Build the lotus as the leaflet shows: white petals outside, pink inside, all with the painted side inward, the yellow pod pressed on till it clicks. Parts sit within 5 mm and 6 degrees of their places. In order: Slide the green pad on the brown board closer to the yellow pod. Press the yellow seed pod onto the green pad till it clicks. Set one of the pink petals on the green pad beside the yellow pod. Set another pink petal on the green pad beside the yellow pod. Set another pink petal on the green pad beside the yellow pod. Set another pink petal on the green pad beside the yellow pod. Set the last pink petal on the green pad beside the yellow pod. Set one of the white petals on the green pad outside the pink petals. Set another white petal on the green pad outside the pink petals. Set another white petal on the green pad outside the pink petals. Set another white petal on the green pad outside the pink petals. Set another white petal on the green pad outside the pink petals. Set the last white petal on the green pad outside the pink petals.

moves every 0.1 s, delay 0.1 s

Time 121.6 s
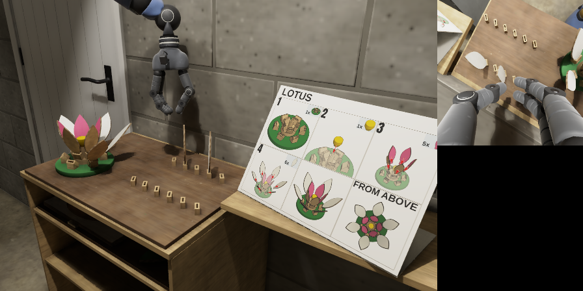C523 R471581514502598479401505513013t500481677i515517678m485517678e372446476

R513508490504490507500
R505509494503495503500
R501506497
hold
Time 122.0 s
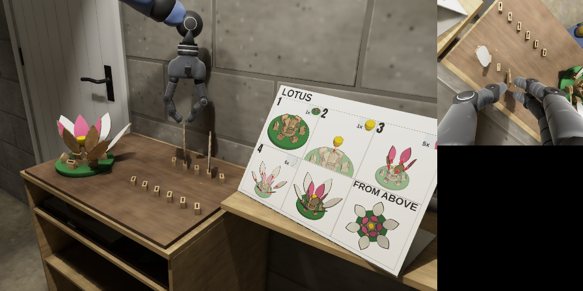C523 R478586509493599485400492495013t500481677i515517678m485517678e379454471

hold
R499498499500500500500
hold
R499501498
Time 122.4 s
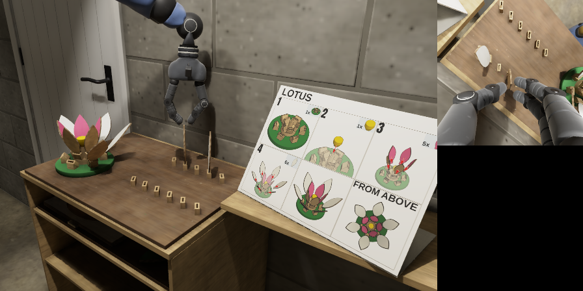C523 R478586509493599485400492495013t500481677i515517678m485517678e379454471

R498507497
R498514496
R498518496
R498518496t500505500i500496500m500496500
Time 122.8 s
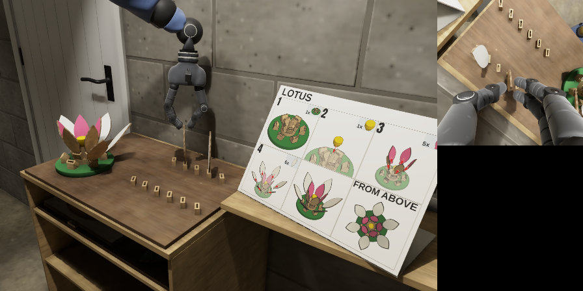C523 R478592508493599485400492495013t500481677i515517678m485517678e381457471

R498515496
R498509497t500505500i500496500m500496500
R498503498t500505500i500496500m500495500
Rt500505500i500496500
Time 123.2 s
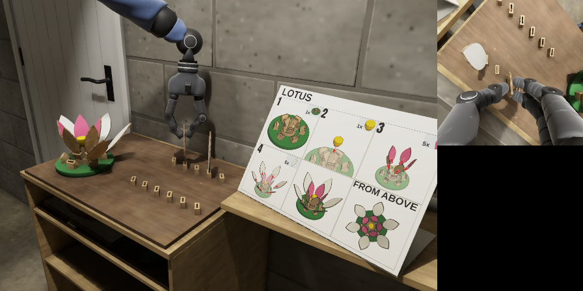C523 R477597508493599485400492495004t500487677i515513678m485513678e382459471

Rt500502500i500496500m500495500
Rt500507497i500495498m500495498
Rt500517491i500488494m500488494
Rt500525486i500482491m500482491
R499495499t500525486m500482491
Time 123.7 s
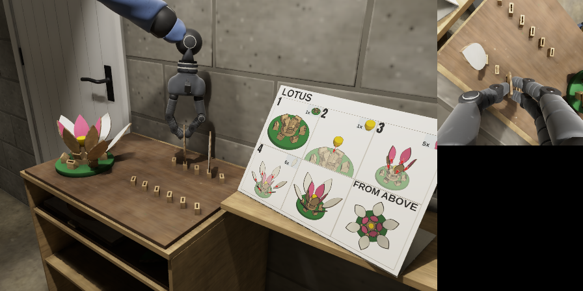C523 R477597508493599485400492495000t500489677i515511678m485510678e382459471

R499488499i500482491m500482491
R499479498
R498470497
R496466493502501499500i500482492
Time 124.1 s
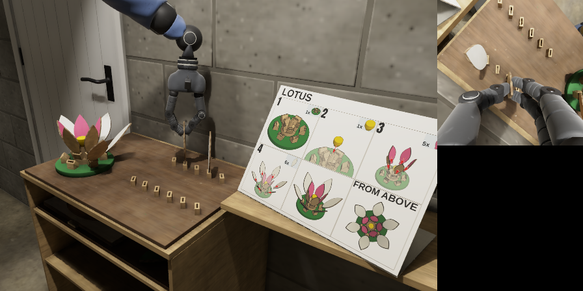C523 R477593507493599485400493495000t500490676i515510677m485510677e381456470

R493469487504503498500
R491475479506506497500e497477471
R487484474508508496500e496475466
R483492470509510496500e494474462
